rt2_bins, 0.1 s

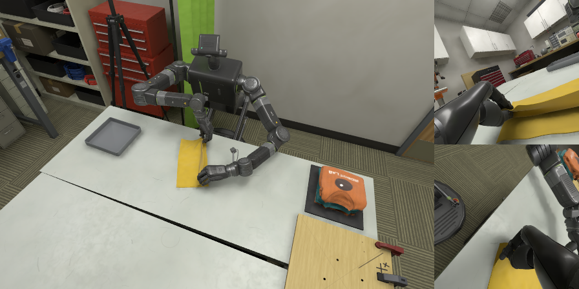R 408 41 43, 14 -38 -91, 3 92 -38, 0, tips 10 60 116, 20 40 122, 4 72 125, -13 72 122, -28 74 109. L 664 141 36, 24 -66 -71, -51 54 -67, 0, tips 14 -39 125, 22 -50 125, 7 -49 126, -13 -47 121, -28 -49 109. Base. Camera 1309 436 1026, -65 -22 -73, -34 94 2

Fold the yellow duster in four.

0 128 128 126 128 128 128 255 128 128 128 128 128 128 128 128 128 128 128 128 128 128 128 128 129 126 128 128 128 255 128 128 128 128 128 128 128 128 128 128 128 128 128 128 128 128 128 128
